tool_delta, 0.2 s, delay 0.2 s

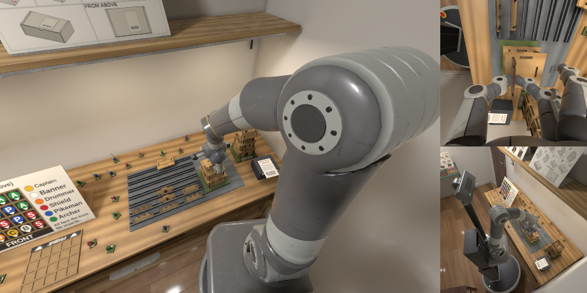R -26 634 414, -4 100 8, -41 -9 91, 0, tips 0 -13 175, 30 95 176, 0 10 177, -30 94 176. Base. Camera 1645, 0 77 64, 100 0 0

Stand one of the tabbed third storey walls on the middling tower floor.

R500500505500500500500t500512495i500500500m500481491r500500500 B500500500
